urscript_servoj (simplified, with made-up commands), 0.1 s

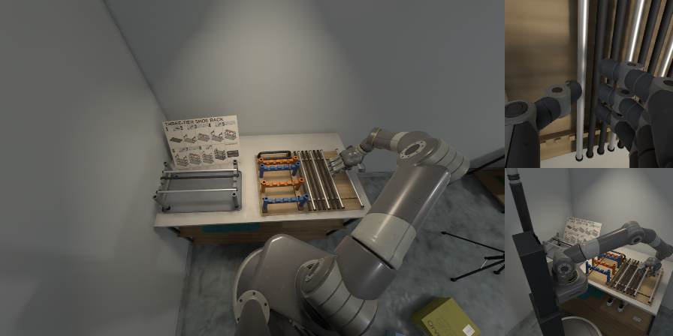R joints 21 66 19 68 -23 71 -147, 691 -42 81, -15 29 -95, -44 83 32, 15, tips 0 -21 176, 30 18 178, 0 18 178, -30 18 178. Torso joints 775. Base. Head 24 57. Camera 4 186 912, 50 22 -83, 41 -91 0
servoj([0.3667, 1.1467, 0.3367, 1.1828, -0.3999, 1.2342, -2.5571])
rq_move(229)
set_thumb([0.000, -0.021, 0.176])
set_index([0.030, 0.018, 0.178])
set_middle([0.000, 0.018, 0.178])
set_ring([-0.030, 0.018, 0.178])
set_torso([0.775])
set_base([0.000, 0.000, 0.0000])
set_head([0.4205, 0.9865])

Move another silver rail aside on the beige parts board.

servoj([0.3618, 1.1663, 0.3350, 1.1752, -0.3979, 1.2170, -2.5487])
set_thumb([0.000, -0.020, 0.176])
set_index([0.030, 0.019, 0.178])
set_middle([0.000, 0.018, 0.179])
set_base([0.000, 0.000, 0.0001])
set_head([0.4194, 0.9863])
